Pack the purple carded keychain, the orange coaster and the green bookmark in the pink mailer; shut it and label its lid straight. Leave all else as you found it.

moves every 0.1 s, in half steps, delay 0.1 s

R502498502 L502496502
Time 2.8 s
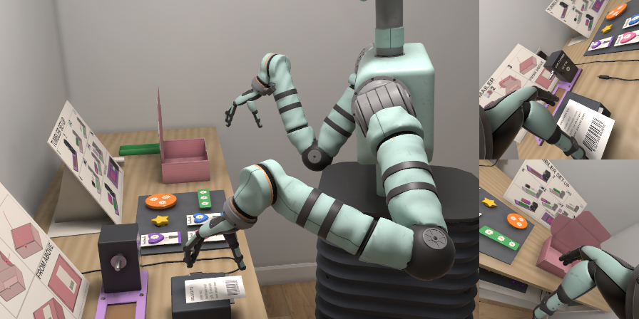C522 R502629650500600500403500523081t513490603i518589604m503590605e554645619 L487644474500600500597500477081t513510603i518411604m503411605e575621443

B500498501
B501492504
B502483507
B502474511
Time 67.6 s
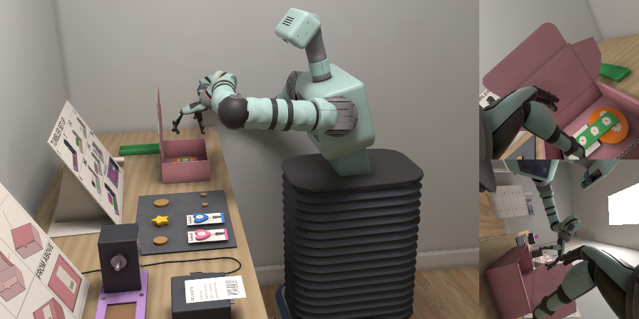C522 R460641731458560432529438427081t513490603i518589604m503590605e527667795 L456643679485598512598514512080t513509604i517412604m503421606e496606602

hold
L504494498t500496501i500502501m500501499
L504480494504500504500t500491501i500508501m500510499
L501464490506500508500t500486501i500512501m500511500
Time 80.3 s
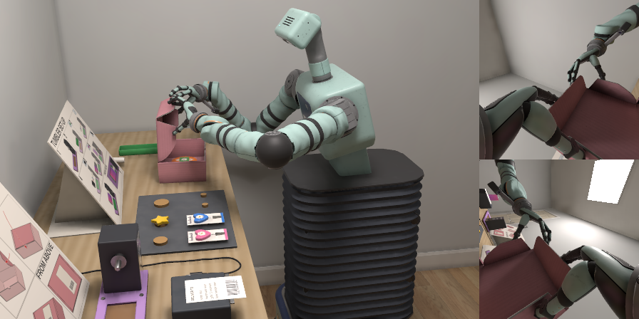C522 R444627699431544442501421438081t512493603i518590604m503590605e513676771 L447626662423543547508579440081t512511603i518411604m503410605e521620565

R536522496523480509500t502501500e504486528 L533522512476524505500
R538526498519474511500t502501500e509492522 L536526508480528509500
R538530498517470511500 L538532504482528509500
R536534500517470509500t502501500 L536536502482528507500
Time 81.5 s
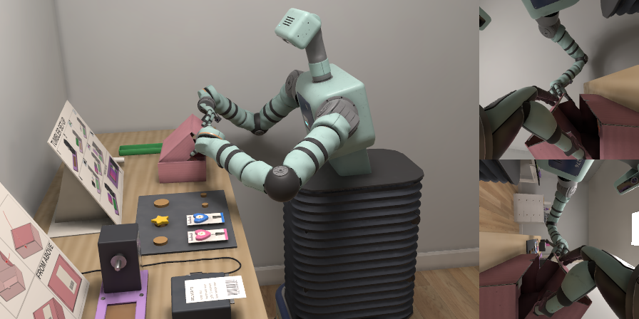C522 R463649700454559433549453426081t515493603i518588605m503590605e517671784 L465649664446557562460547421081t513511603i518410604m503410605e526643566

L502498500
hold
Ri500501499
Rt499502500i500502499 Lm501501500
R502498500
hold
Ri500503499
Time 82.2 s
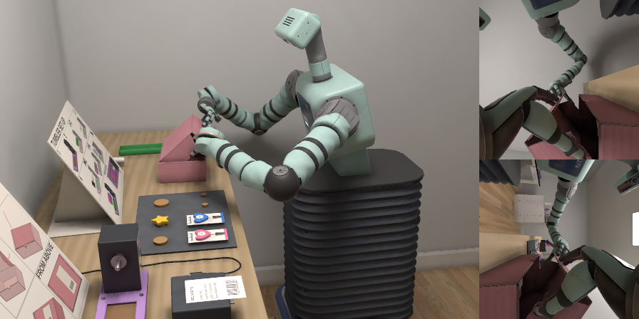C522 R463649700455559433549453426081t514494603i518587605m503590605e517671785 L465649664446558561460547421081t513511603i518411604m504410605e525643566

hold
Ri500503499
Ri500501500 Lt500498501i500501500
Ri500499500 Li500502500
Li500503501
Li500504501
Li500506502m500501501
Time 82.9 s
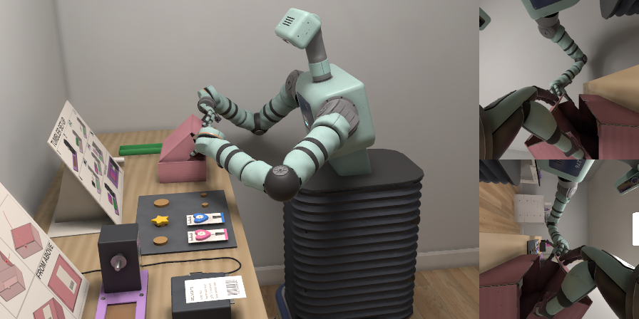C522 R463649700455559433549453426081t514493603i518589604m503590605e517671785 L465649664446558561460547421081t513511603i518411604m504410605e525643566

Li500507502
Li500507502
Rt499502500 Li500507502
Li500507502m500500499
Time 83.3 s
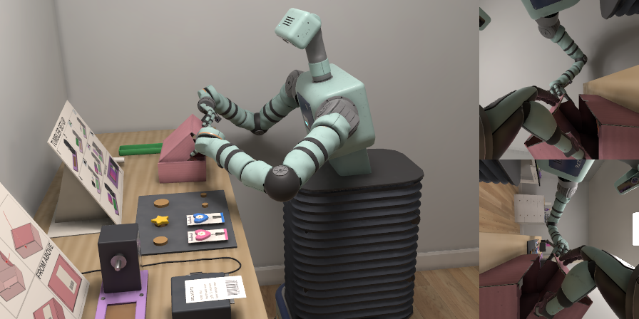C522 R463649700455559433549453426081t513493603i518589604m503590605e517671785 L465649664446558561460547421081t513511603i518415605m504411606e525643566

Li500507501
hold
Rt500501501
Li500505501
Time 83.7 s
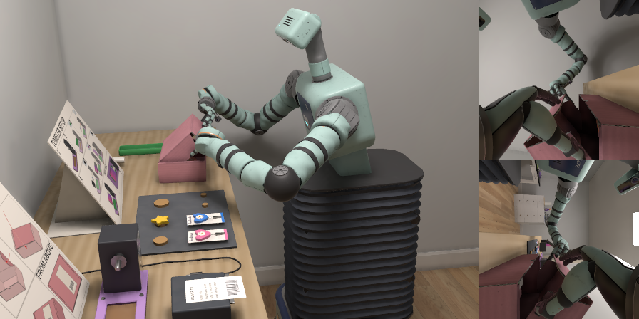C522 R463649700455559433549453426081t513494603i518589604m503590605e517671785 L465649664446558561460547421081t512511603i518419606m504411605e525643566

Li500506501
Rt500500499
hold
Lt501497500
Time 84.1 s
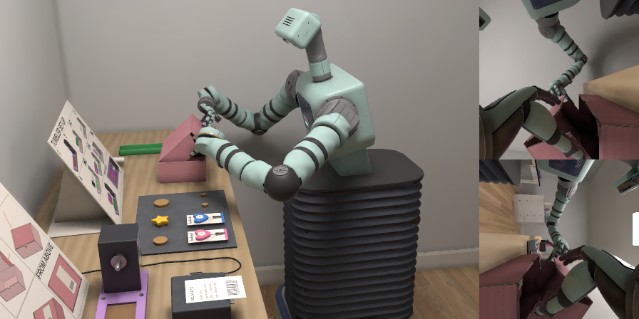C522 R463649700454559433548453426081t513494603i518589604m503590605e517671785 L465649664446558561460547421081t512511603i518420606m504411605e525643566

Li500505501
Lt502497501
hold
Lt501496501
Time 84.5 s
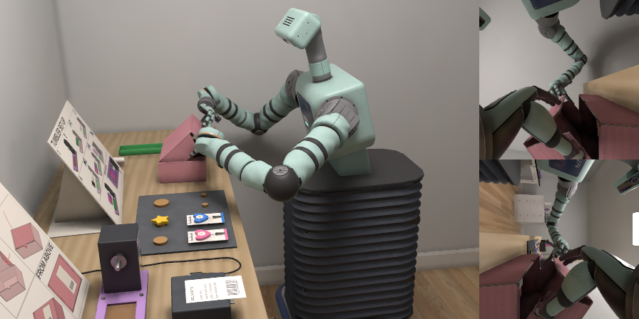C522 R463649700455559433549453426081t513494602i518589604m503590605e517671785 L465649664446558561460547421081t513510603i518421606m504411605e525643566

R500492506496500498500 L502496500496502500500
R497482514488504493500 L500494498490504501500t501496501
R493472522479508489500 L500494496486504501500t501496501i499503500
R492464531471510486500 L500494496486506501500
